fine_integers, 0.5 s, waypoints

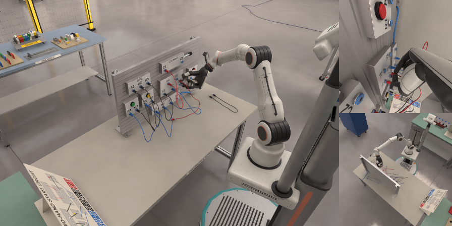R 701 -253 244, 68 73 -8, -1 -10 -99, 0, tips 24 52 155, 26 79 157, 9 64 89, -14 61 80, -31 60 72. Base. Camera 43 970 1093, 40 -67 -63, -85 -52 1
70102,-25320,24378,-15873,5765,-6171,0,2409,5238,15495,2589,7881,15706,902,6432,8892,-1450,6103,7956,-3136,5956,7226,0,0,0

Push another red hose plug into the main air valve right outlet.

70087,-25271,24439,-15874,5764,-6171,0,2507,5798,15228,2690,7278,15403,901,6449,8904,-1469,6061,7911,-3047,5905,7203,-9,-11,-1
